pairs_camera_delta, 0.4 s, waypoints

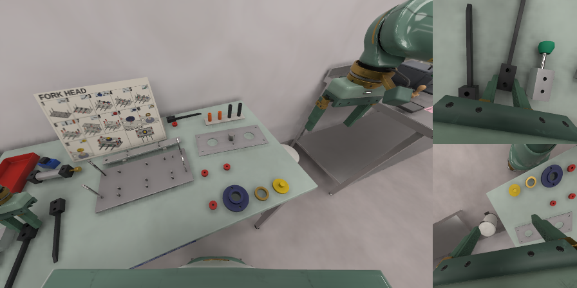R 315 -57 400, 0 66 75, -99 11 -9, 110. L -617 271 476, 10 85 52, -93 26 -24, 30. Base. Head 0 49. Camera 556, 0 -66 -75

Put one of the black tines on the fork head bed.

R: position x=+0 y=+0 z=+0 | L: position x=+0 y=-28 z=-31 rotation rx=+0.1 ry=-0.1 rz=+0.1 grip=-30
